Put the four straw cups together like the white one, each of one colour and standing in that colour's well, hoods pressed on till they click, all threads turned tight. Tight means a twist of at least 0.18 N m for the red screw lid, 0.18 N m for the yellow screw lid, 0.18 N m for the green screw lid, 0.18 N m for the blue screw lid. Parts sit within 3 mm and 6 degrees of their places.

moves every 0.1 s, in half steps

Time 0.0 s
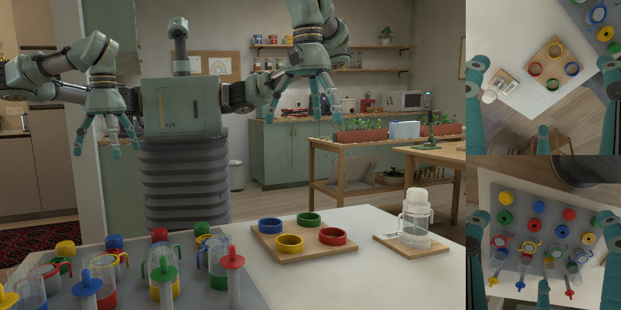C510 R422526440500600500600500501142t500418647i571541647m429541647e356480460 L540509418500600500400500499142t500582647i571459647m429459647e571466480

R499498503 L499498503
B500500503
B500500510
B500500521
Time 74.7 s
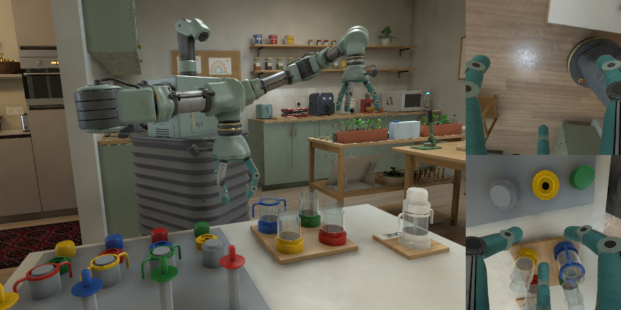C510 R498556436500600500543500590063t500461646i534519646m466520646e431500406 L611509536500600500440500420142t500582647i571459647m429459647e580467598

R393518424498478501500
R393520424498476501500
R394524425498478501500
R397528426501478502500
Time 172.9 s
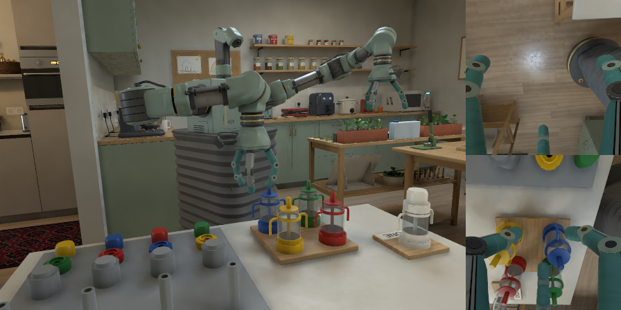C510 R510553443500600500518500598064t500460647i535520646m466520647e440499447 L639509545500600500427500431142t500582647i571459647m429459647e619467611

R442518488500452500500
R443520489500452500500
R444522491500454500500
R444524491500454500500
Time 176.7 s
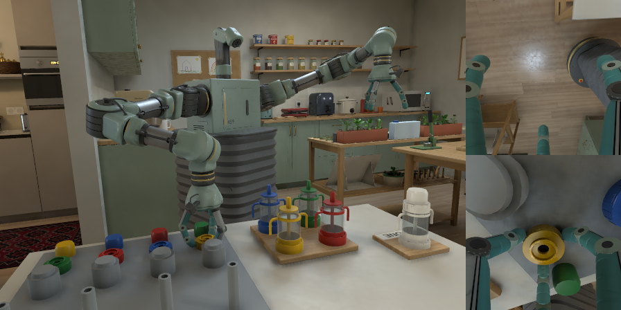C510 R480586436500600500428500570055t500465647i532518646m469518647e414507456 L639509545500600500427500431142t500582647i571459647m429459647e619467611

Rt500503499i496498499m504497499
Rt500505497i492495497m509495496
Rt500510496i487492495m514492494
hold
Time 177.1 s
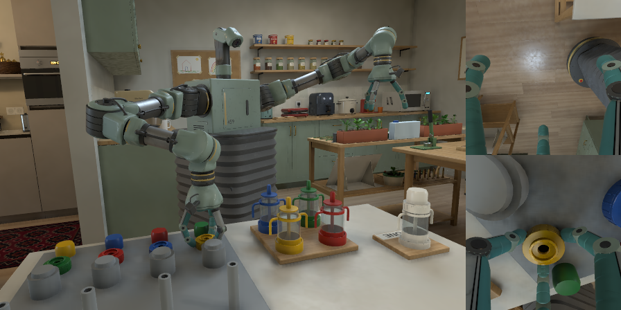C510 R480586436500600500428500570050t500467646i530516646m472516646e414507456 L639509545500600500427500431142t500582647i571459647m429459647e619467611

Ri486493495
hold
hold
R501478502500498500500
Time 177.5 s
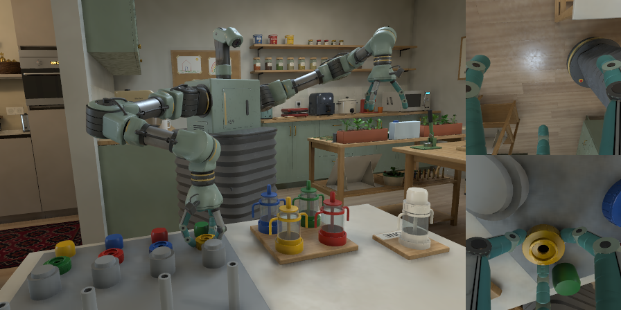C510 R480586436500600500428500570050t500467646i529516646m471516646e414507456 L639509545500600500427500431142t500582647i571459647m429459647e619467611

R505458501500494500500
R515436498500484500500
R524428498500472500500
R538424494500462500500
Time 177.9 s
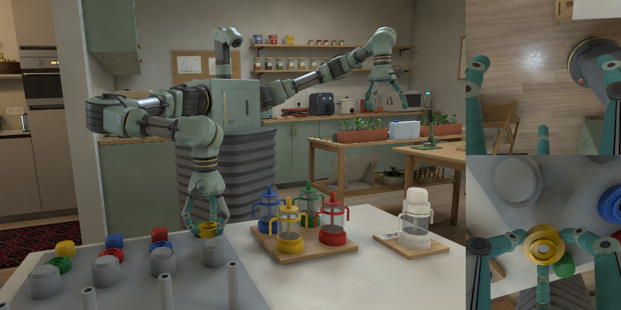C510 R482578436500600500423500564050t500467646i529516646m471516646e415504455 L638509545500600500427500431142t500582647i571459647m429459647e619467611

R551426491500458500500
R561430490500456500500
R567434488500456500500
R570440489500456500500
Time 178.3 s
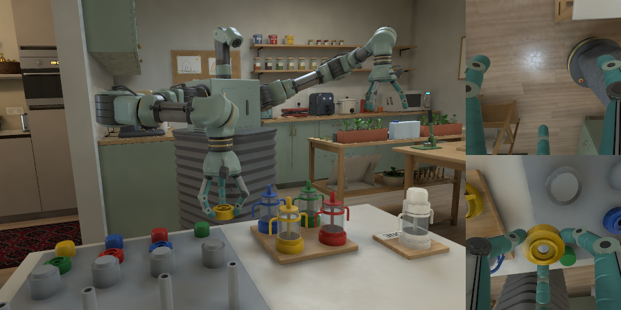C510 R493564433500600500407500538050t500467646i529516646m471516646e423500452 L639509544500600500427500431142t500582647i571459647m429459647e619467611

R574444487500456500500
R576448488500456500500e581468480
R578452487500456500500e585462483
R580456486498456501500e587464486
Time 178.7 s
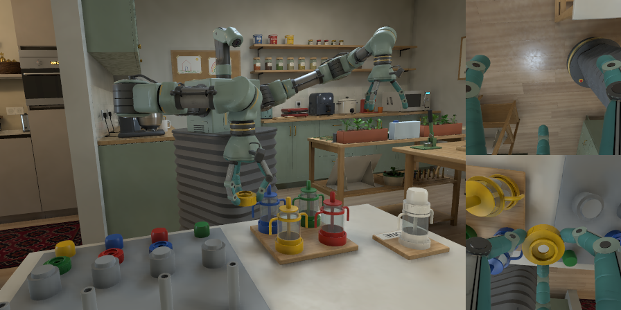C510 R507555431500600501401500512050t500467646i529516646m471516646e436495448 L639509545500600500427500431142t500582647i571459647m429459647e619466611

R581460485498456501500e589476490
R583464484500456500500e591482493
R581472485499458498500e589482497
R574482487499462498500
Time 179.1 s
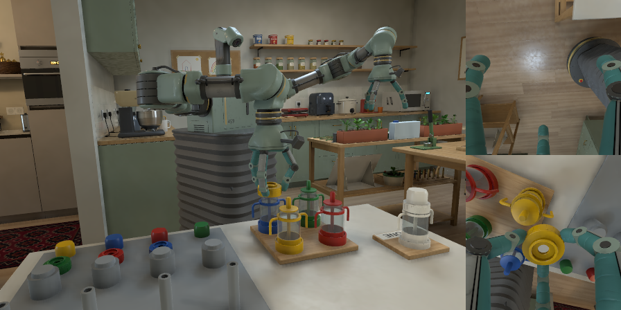C510 R522550428500600500401500485050t500467646i529516646m471516646e452490447 L639509545500600500427500431142t500582647i571459647m429459647e619466611

R564492490499468498500
R549500492500478500500
R535506493500488500500
R519506496
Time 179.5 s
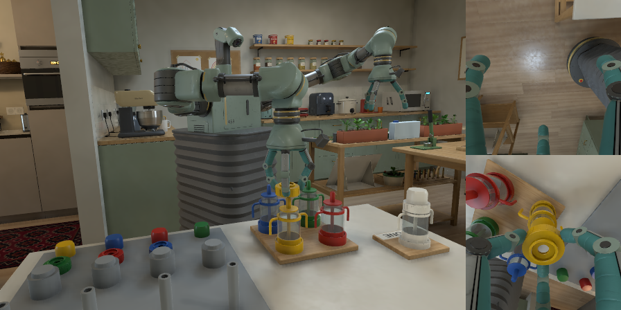C510 R530550426500600500404500473050t500467646i529516646m471516646e462489447 L639509545500600500427500431142t500582647i571459647m429459647e619467611

hold
hold
hold
hold
hold
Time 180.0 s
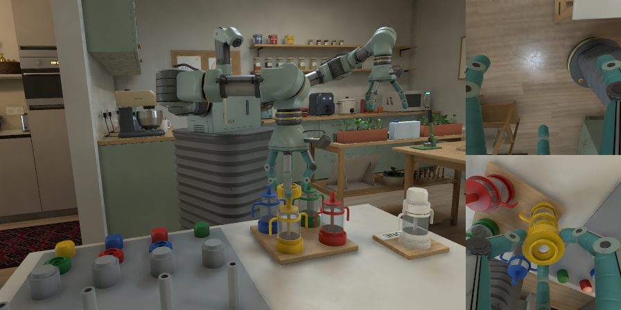C510 R531551426500600500404500472050t500467646i529516646m471516646e463489447 L639509545500600500427500431142t500582647i571459647m429459647e619467611

hold
R497498502
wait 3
Rt500513496i484492494m516492494
R499502503t500520493i475487489m524487489
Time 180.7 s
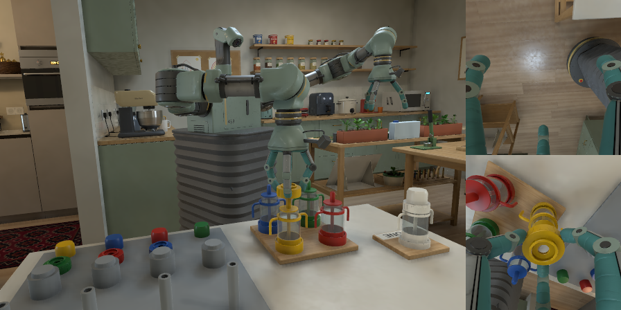C510 R531551426500600500404500472050t500467646i529516646m472516646e463489447 L639509545500600500427500431142t500582647i571459647m429459647e619467611

R499506503t500521492i474486488m526486488
R498510504i474485488
R497510502m526485488
R497512502
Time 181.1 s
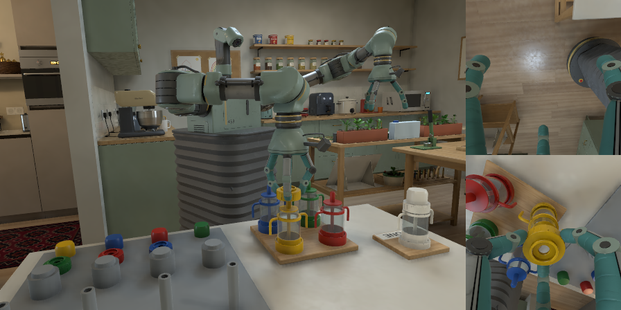C510 R531553426500600500404500472049t500468646i529516646m472516646e463490447 L639509545500600500427500431142t500582647i571459647m429459647e619467611

R498512501
R499512503
R499510503
R498510501
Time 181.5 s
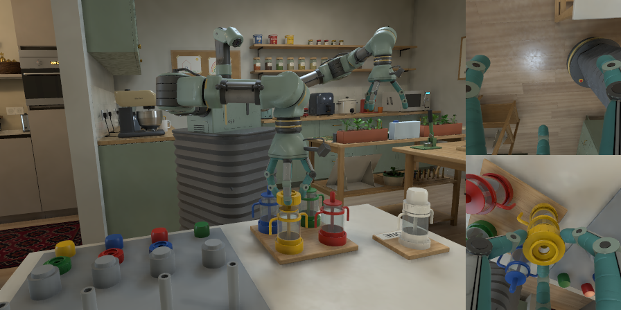C510 R531555426500600500404500472049t500468646i529516646m472516646e463492447 L639509545500600500427500431142t500582647i571459647m429459647e619467611

R498510501
R498510501
R497510502
R497510502
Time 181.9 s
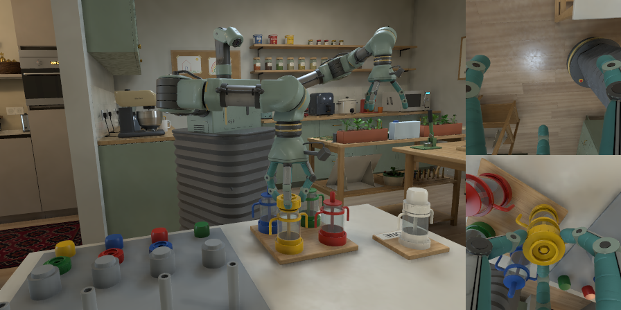C510 R531558426500600500404500472049t500468646i529516646m472516646e463493447 L639509545500600500427500431142t500582647i571459647m429459647e619467611

R497510502
R499510503
R499510503
R499510503
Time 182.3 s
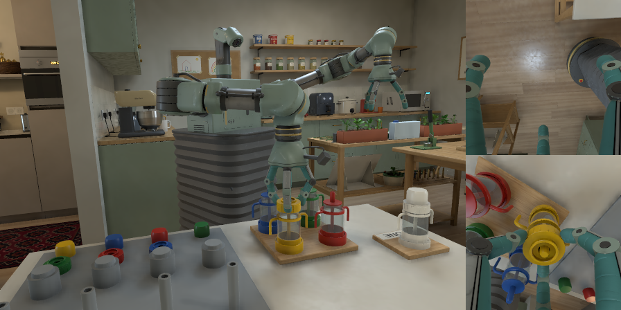C510 R531560426500600500404500472049t500468646i529516646m472516646e463495447 L639509545500600500427500431142t500582647i571459647m429459647e619467611

R498510501
R498510501
R498512501
R498514501
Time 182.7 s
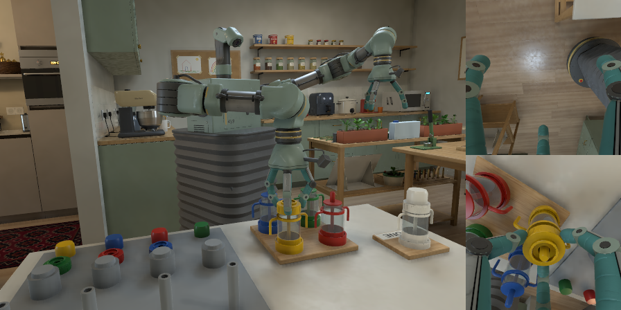C510 R531561426500600500404500472049t500468646i529516646m472516646e463496447 L639509545500600500427500431142t500582647i571459647m429459647e619467611

R498516501
R498498501
hold
hold
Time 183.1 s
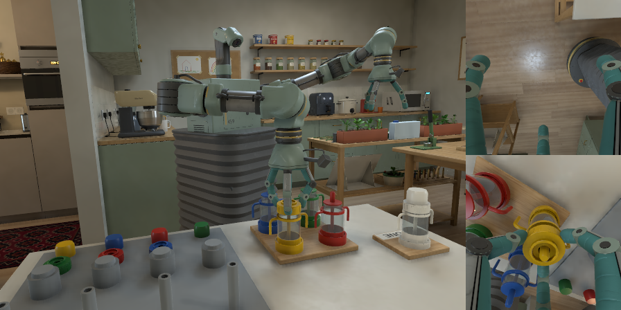C510 R531561426500600500404500472049t500469646i529516646m472516646e464495447 L639509545500600500427500431142t500582647i571459647m429459647e619467611

hold
R497500502
hold
Rt500519493i474486488m527486488
R497506502
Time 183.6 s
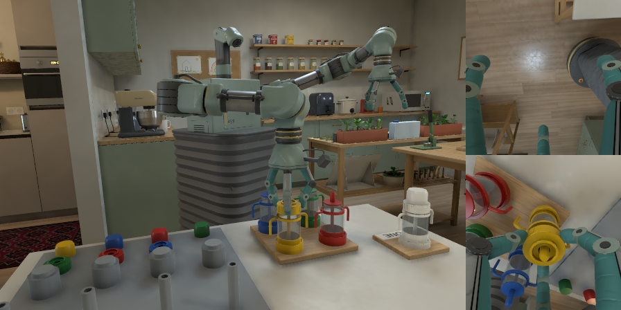C510 R531561426500600500404500472049t500469646i529517646m472516646e464495447 L639509545500600500427500431142t500582647i571459647m429459647e619467611

R497510502500506500500
R497512502500542500500
R497510502500584500500
R497510502500618500500
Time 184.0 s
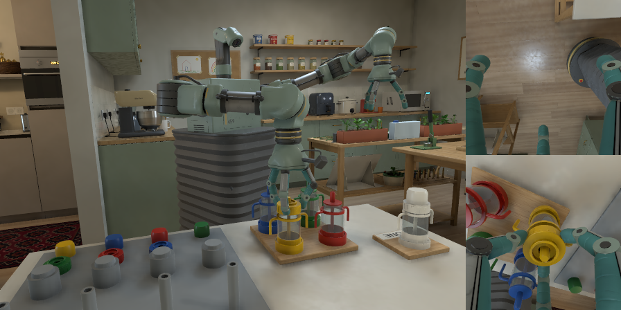C510 R531561426500600500400500493049t500469646i529517646m472517646e463496447 L639509545500600500427500431142t500582647i571459647m429459647e619467611

R497510502500628500500
R497510502501630502500
R497510502501630502500
R497510502500630500500
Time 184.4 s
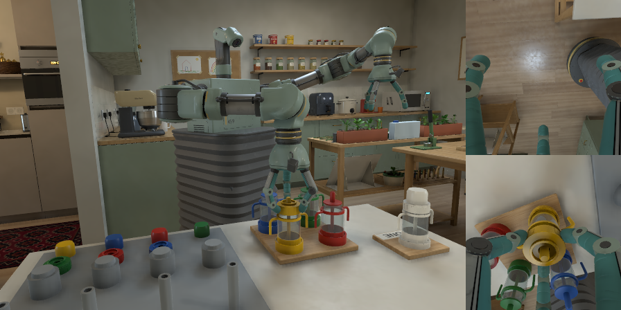C510 R531561426500600500418500557049t500469646i529516646m472517646e463499447 L639509545500600500427500431142t500582647i571459647m429459647e619467611

R497510502500630500500
R495508503500630500500
R497508502502630499500
R498508504500630500500
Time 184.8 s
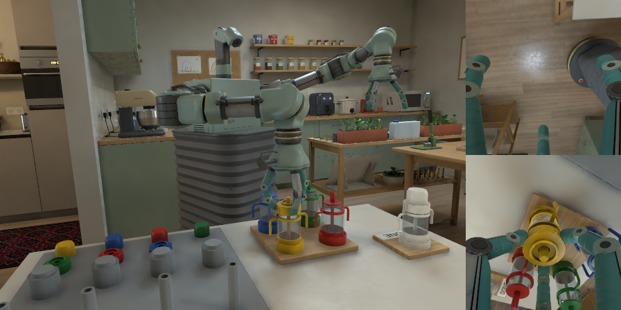C510 R531561426500600499492501600049t500469646i529516646m472517646e463503447 L639509545500600500427500431142t500582647i571459647m429459647e619467611

R498508504500630500500
R498508504501630502500e510538506
R498508504503630501500e510538506
R498508504502630499500
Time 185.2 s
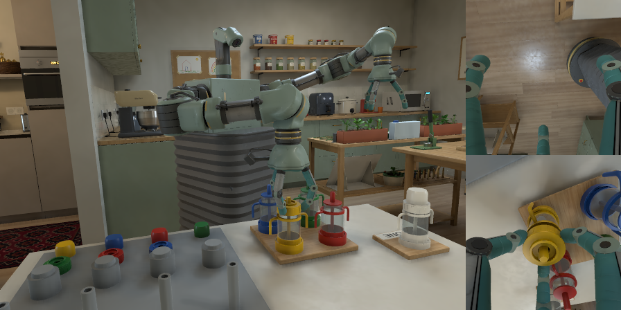C510 R531562426500600500565500576049t500469646i529516646m472516646e463508447 L639509545500600500427500431142t500582647i571459647m429459647e619467611

R498508504500630500500
R498508504500630500500i473487488
R499508503501630502500e512518505
R499506503500628500500
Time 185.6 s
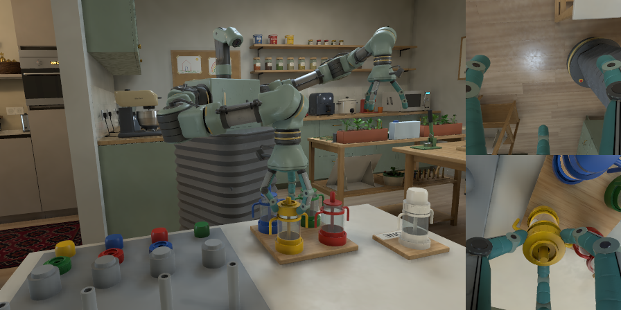C510 R531562426500600500598500518049t500469646i529517646m472516646e464512448 L639509545500600500427500431142t500582647i571459647m429459647e619467611

R499506503500622500500
R499506503500586500500
hold
hold
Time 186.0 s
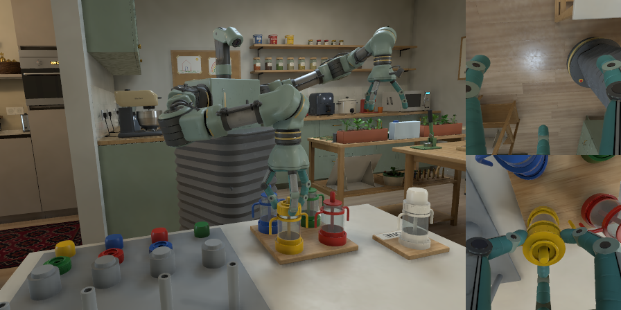C510 R531562426500600500589500454049t500469646i529517646m472516646e465514448 L639509545500600500427500431142t500582647i571459647m429459647e619467611

hold
R498504501t500514496i479489492m521489492
R498502501t500505499i493496498m507496498
R500498500t500499500i501500500m499500500
R500496500t500498500i502501500m499501500
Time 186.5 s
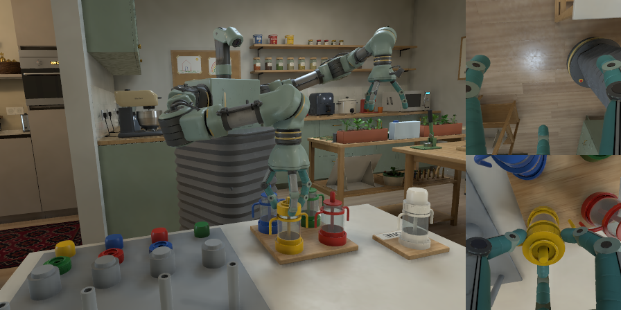C510 R531562426500600500588500453052t500466646i530517646m470517646e465513448 L639509545500600500427500431142t500582647i571459647m429459647e619467611

Rt500498500i502502500m498502500
R498496501500494500500t500497500i503502500m497502500
R498496501500458500500t500495500i503502500m496503500
R498496501500416500500m497502500
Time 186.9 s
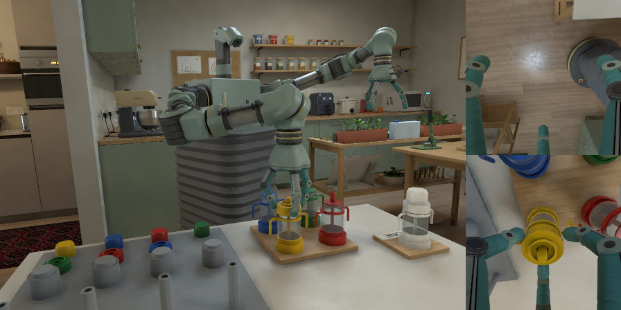C510 R531562426500600500594500465061t500462646i533519646m467519646e465513448 L639509545500600500427500431142t500582647i571459647m429459647e619467611

R498496501500386500500
R497498502502376499500
R497496502502374499500
R498498501500372500500
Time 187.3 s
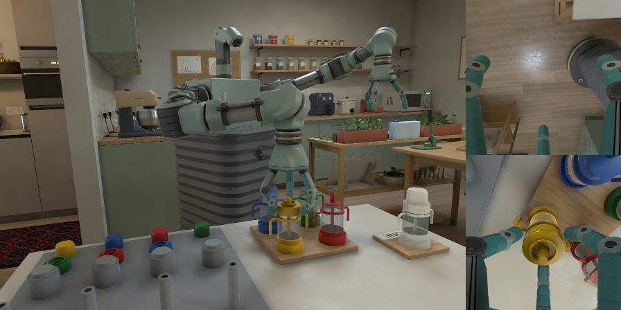C510 R531562426500600500592500538063t500460646i534520646m466520646e464508447 L639509545500600500427500431142t500582647i571459647m429459647e619466611

R498496501499372498500
R499498503499372498500
R497498502500374500500
R498498501500374500500
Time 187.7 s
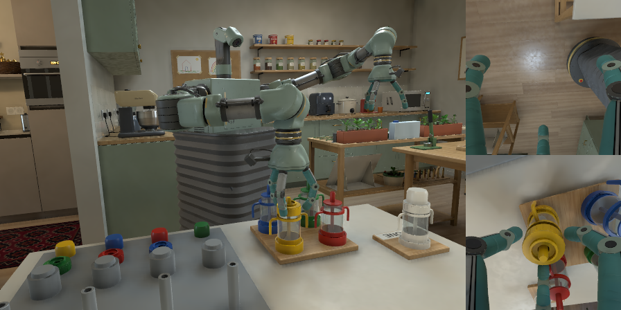C510 R531562426500600500539500592063t500460646i534520646m466520646e463504447 L639509545500600500427500431142t500582647i571459647m429459647e619467611

R498498501500374500500
R498496501500372500500
R498496501500372500500
R498496501500372500500
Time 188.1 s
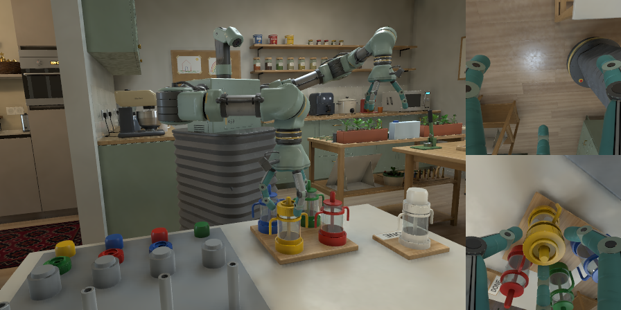C510 R531562426500600500463500593063t500460646i534520646m466520646e463500447 L639509545500600500427500431142t500582647i571459647m429459647e619467611

R499498503500374500500
R499498503500374500500
R498498504500374500500
R497496502500372500500
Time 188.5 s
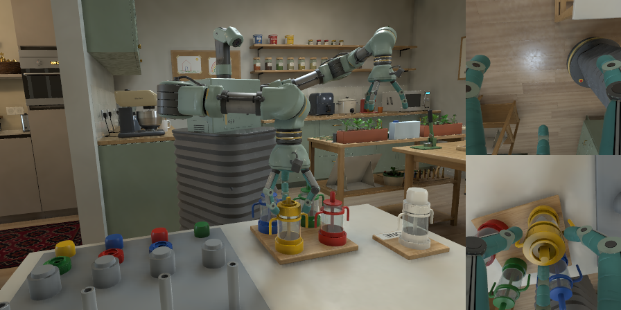C510 R531562426500600500409500541063t500460646i534520646m466520646e464497447 L639509545500600500427500431142t500582647i571459647m429459647e619467611

R497498502500372500500
R498496501500372500500
R498498501502374499500
R498496501502374499500
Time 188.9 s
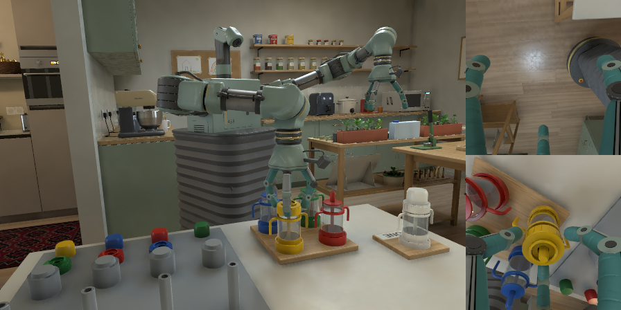C510 R531561426500600500406500465063t500460646i534520646m466520646e464493447 L639509545500600500427500431142t500582647i571459647m429459647e619467611

R498498501500374500500
R499498503500380500500
R499496503500416500500
R499496503500456500500
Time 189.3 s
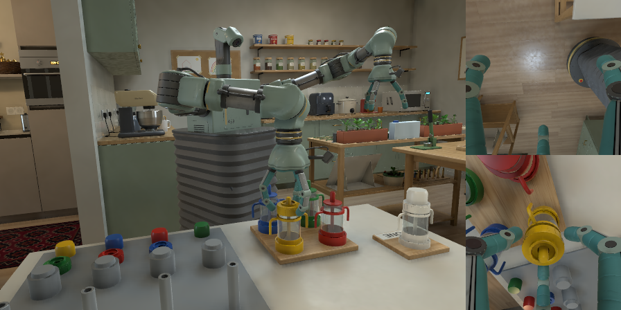C510 R531561426500600500446500416063t500460646i534520646m466520646e464491447 L639509545500600500427500431142t500582647i571459647m429459647e619467611

R498498501
hold
hold
Rt500503500i497498500m503498500
Rt500511500i490495500m510494500
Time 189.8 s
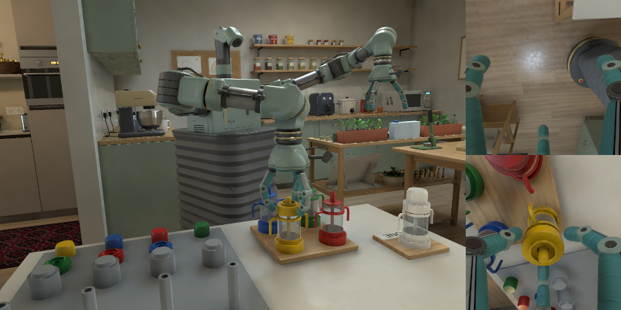C510 R531562426500600500448500414062t500461646i534519646m466520646e464491447 L639509545500600500427500431142t500582647i571459647m429459647e619467611

Rt500503500i499499500m501499500
Rt500505499i493496498m508496498
Rt500513496i484490494m517490493
Rt500521492i474485488m526485488
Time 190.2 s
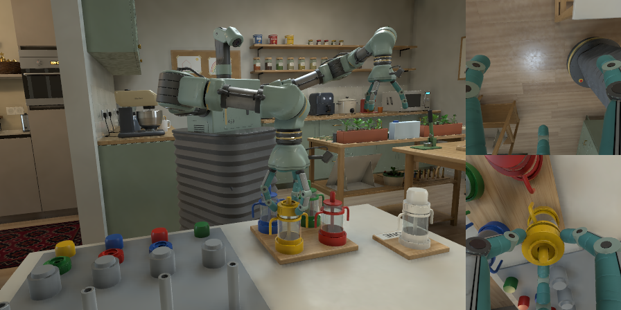C510 R531562426500600500448500414051t500466646i529516646m471517646e464491447 L639509545500600500427500431142t500582647i571459647m429459647e619467611

R497498502
R498506504
R496512505500508500500
R496514505500544500500m524485489
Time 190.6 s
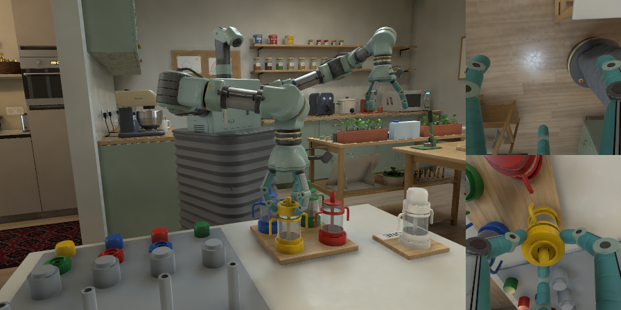C510 R531562426500600500448500414049t500468645i528517645m472517645e464491447 L639509545500600500427500431142t500582647i571459647m429459647e619466611

R495512503500588500500e502526499
R497512502502618499500e503534498
R497512502503630501500e504530500
R497512502503632501500e504526500
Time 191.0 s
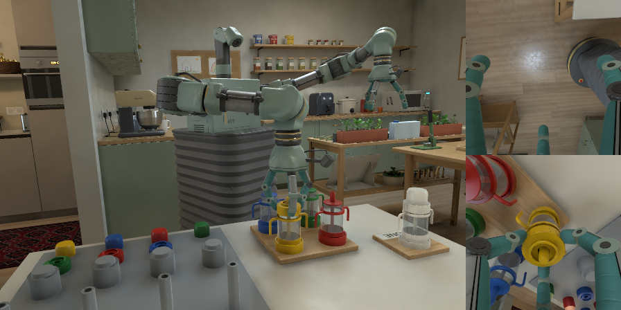C510 R531562426501600500409500459049t500468645i528517645m472517645e463495447 L639509545500600500427500431142t500582647i571459647m429459647e619467611

R498510504501632502500e504522500
R498510504500632500500e504526502
R498510504500632500500
R497510502500632500500
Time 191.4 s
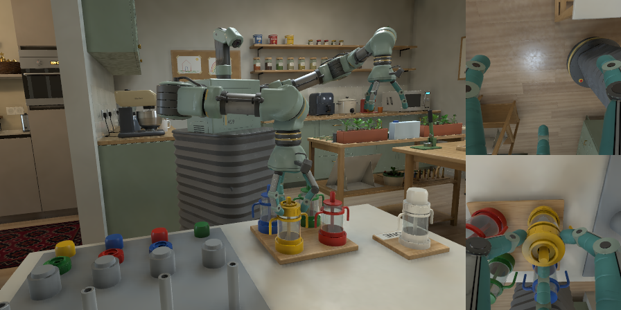C510 R531562426500600499404501527049t500468645i528517645m472517645e463497447 L639509545500600500427500431142t500582647i571459647m429459647e619467611

R498510504503632501500
R498510504503632501500
R498510504502632499500
R498510504500632500500
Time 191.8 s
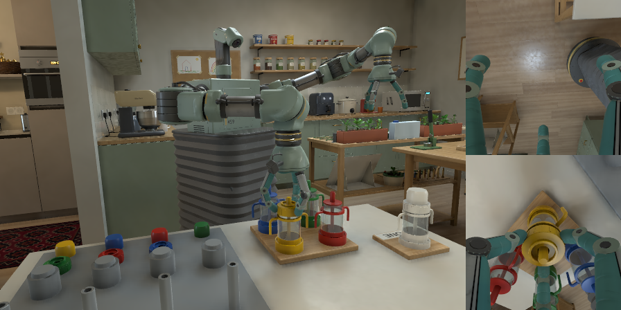C510 R531562426500600500461500592049t500468645i528516645m472517645e463501447 L639509545500600500427500431142t500582647i571459647m429459647e619467611

R497508502500632500500
R497508502501632502500
R497508502503632501500
R498508504502632499500
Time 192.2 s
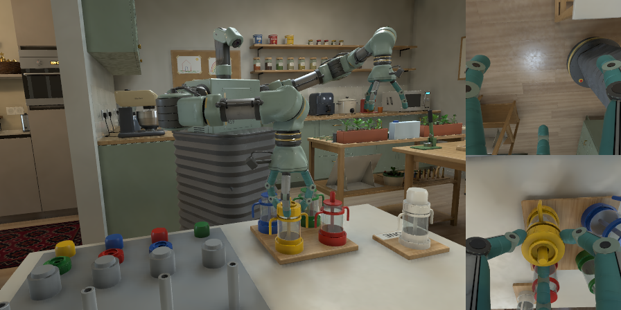C510 R531563426500600500538500592049t500467645i528516645m472516645e463504447 L639509545500600500427500431142t500582647i571459647m429459647e619467611

R497508502500632500500
R497508502500630500500
R497508502501630502500
R497508502501632502500e511538507
